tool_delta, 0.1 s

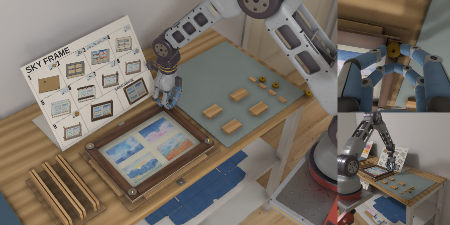R 0 1061 1085, 0 100 0, 62 0 79, 17, tips 17 -17 146, 18 16 146, -18 5 143, -18 -5 142. Base. Camera 1919, 0 72 70, 100 0 0

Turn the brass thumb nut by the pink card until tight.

R500500499500500505485t501533481i500456471m500468476r500532477 B500500500
